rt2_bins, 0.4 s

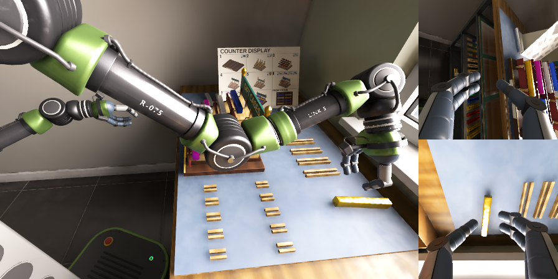R 320 -802 134, 3 -12 -99, 89 45 -2, 36, tips 0 -27 146, 12 26 147, -12 26 146. L 416 -24 95, 68 -39 -62, 17 -74 65, 28, tips 0 23 146, 12 -22 147, -12 -22 146. Base. Camera -108 -528 523, 73 24 -64, 31 -95 1

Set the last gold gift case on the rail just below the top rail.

0 135 98 101 124 123 104 182 128 128 128 128 128 128 128 128 128 128 128 128 128 128 128 198 128 128 128 128 128 128 128 128 128 128 128 128
